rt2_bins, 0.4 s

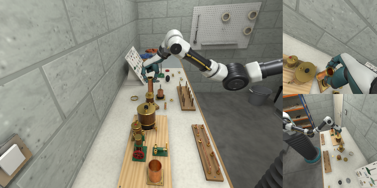R 582 -539 280, 1 0 -100, 84 -54 1, 19, tips 15 28 124, 25 62 126, 6 62 125, -11 43 56, -22 42 51. Base. Camera 763 83 592, -17 -84 -52, -97 24 -6

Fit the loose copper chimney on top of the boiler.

0 132 132 132 128 128 119 243 128 128 128 128 128 128 128 128 128 128 128 128 128 128 128 128 128 128
